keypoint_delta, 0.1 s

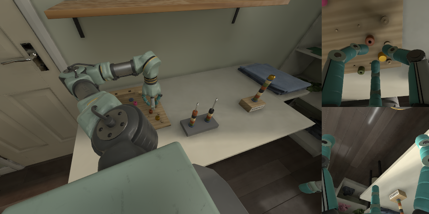R 408 324 49, 0 100 0, -38 0 92, 142, tips 0 -82 147, 71 41 147, -71 41 147. L -46 472 475, 0 100 0, 79 0 61, 29, tips 0 23 146, 20 -11 147, -19 -11 146. Base. Head 67 46. Camera 551, 0 72 70, 100 0 0

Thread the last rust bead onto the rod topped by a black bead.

R500500500 L485516503504500504496501499t500500500i499500500m500500500 B500500500 E499500
